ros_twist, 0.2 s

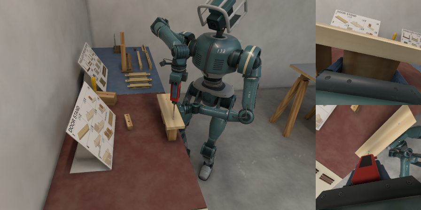R 498 -1 304, 1 0 -100, -97 -25 -1, 42. L 392 -134 71, 70 -71 0, -71 -70 0, 100. Base. Camera 1243 400 822, -68 -46 -58, -58 81 3

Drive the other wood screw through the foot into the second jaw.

right_twist: {linear: {x: 0.000, y: 0.000, z: 0.000}, angular: {x: 0.00, y: 0.00, z: 0.00}}
right_gripper: {position: 0.032}
left_twist: {linear: {x: 0.000, y: 0.000, z: 0.000}, angular: {x: 0.00, y: 0.00, z: 0.00}}
left_gripper: {position: 0.090}
cmd_vel: {linear: {x: 0.000, y: 0.000}, angular: {z: 0.00}}
